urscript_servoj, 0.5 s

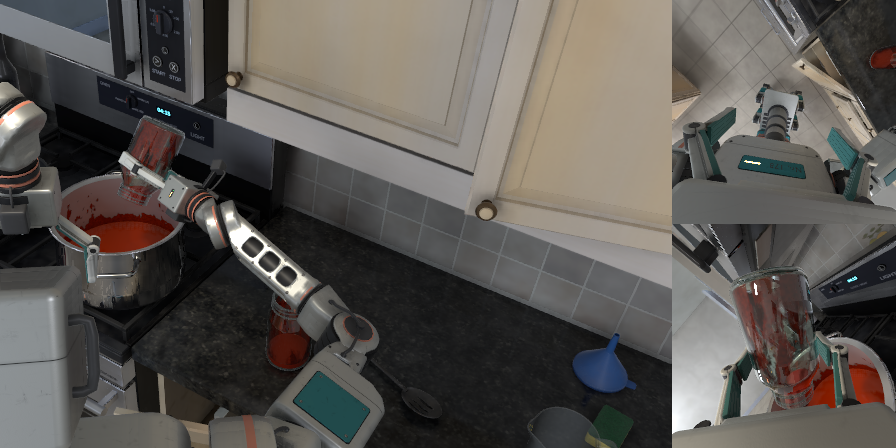R joints 77 36 -65 83 -135 19 -123, 832 -127 1244, 81 58 0, 47 -66 -59, 95. L joints 143 10 -88 82 -88 133 -149, 343 11 1368, 0 0 -100, 0 -100 0, 144. Torso joints 310. Camera -500 -203 2115, 77 -20 -60, -18 -98 10
servoj([1.3441, 0.6253, -1.1401, 1.4442, -2.3518, 0.3326, -2.1516]) # right
rq_move(87) # right
servoj([2.5034, 0.1729, -1.5382, 1.4293, -1.5306, 2.3300, -2.5998]) # left
rq_move(0) # left
set_torso([0.310])

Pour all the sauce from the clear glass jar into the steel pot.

servoj([1.3404, 0.6208, -1.1283, 1.4337, -2.3244, 0.3297, -2.1312]) # right
rq_move(122) # right
servoj([2.5035, 0.1737, -1.5371, 1.4310, -1.5300, 2.3295, -2.5980]) # left
